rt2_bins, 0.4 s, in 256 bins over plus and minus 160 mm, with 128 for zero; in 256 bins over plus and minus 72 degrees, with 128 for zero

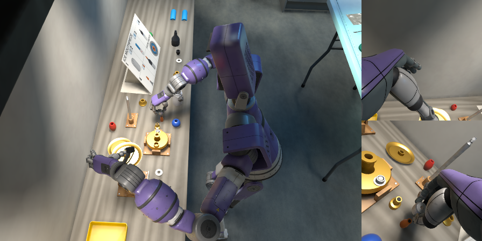R 392 -268 98, 0 -1 -100, 96 27 0, 19, tips 15 27 124, 24 61 126, 6 61 125, -10 43 56. L 517 230 475, 7 -76 -64, -100 -9 0, 96, tips 15 12 123, 21 -106 124, 4 -106 125, -13 -107 122. Base. Camera 234 832 1522, 2 -59 -81, -100 -6 2

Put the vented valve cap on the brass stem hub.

0 125 184 127 128 129 165 245 128 128 128 128 128 128 128 128 128 128 128 128 128 128 128 128 128 128 0 128 128 128 128 128 128 128 128 128 128 128 128 128 128 128
